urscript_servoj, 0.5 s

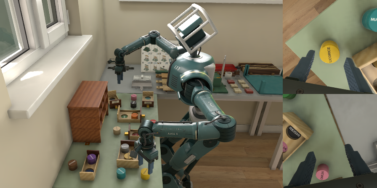R joints 115 52 -124 97 -76 75 -132, 481 -298 122, 1 0 -100, -17 -99 0, 56. L joints 93 105 -102 116 85 -81 52, 285 493 64, 0 1 -100, 65 -76 0, 56. Torso joints 350. Base. Camera 291 1267 851, 2 -88 -47, -100 -3 1
servoj([2.0145, 0.9103, -2.1681, 1.6919, -1.3317, 1.3023, -2.3015]) # right
rq_move(126) # right
servoj([1.6173, 1.8279, -1.7889, 2.0283, 1.4769, -1.4207, 0.9137]) # left
rq_move(125) # left
set_torso([0.350])
set_base([0.000, 0.000, 0.0000])

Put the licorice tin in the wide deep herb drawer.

servoj([2.0145, 0.9094, -2.1681, 1.6914, -1.3315, 1.3026, -2.3014]) # right
servoj([1.5938, 1.8138, -1.8164, 2.0114, 1.4700, -1.3780, 0.9186]) # left
